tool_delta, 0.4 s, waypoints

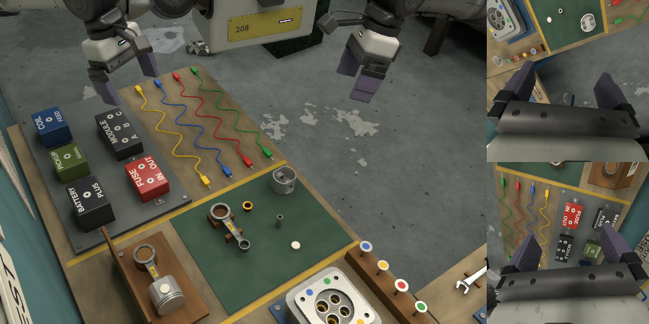R -191 534 653, 26 95 -18, -56 -1 -83, 94. L 228 510 652, -23 95 -21, -4 21 98, 94. Base. Camera 852, 3 75 66, 100 -4 0

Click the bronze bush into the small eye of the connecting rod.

R499499500500500500500 L500501500 B542509428
